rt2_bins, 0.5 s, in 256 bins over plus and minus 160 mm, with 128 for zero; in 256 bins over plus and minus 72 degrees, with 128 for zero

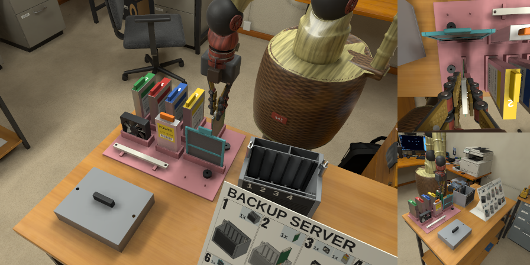R 459 -95 161, 0 0 -100, 25 -97 0, 9. Camera 991 269 737, -54 -43 -72, -64 77 2

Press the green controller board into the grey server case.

0 128 128 153 128 128 128 255
